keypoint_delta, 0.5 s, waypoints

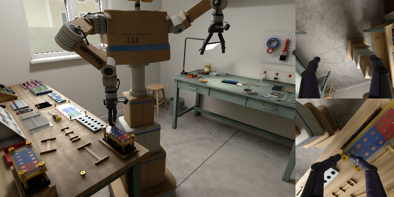R -184 479 873, 0 100 0, -10 0 -99, 18, tips 0 -17 146, 0 18 146. L 355 129 1030, 0 100 0, -91 0 -41, 126, tips 0 75 146, 0 -74 147. Base. Camera 1371, 0 36 93, 100 0 0

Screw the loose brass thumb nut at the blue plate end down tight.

R500500500504499481496499521t500508497i500489496 L500500500 B500500500
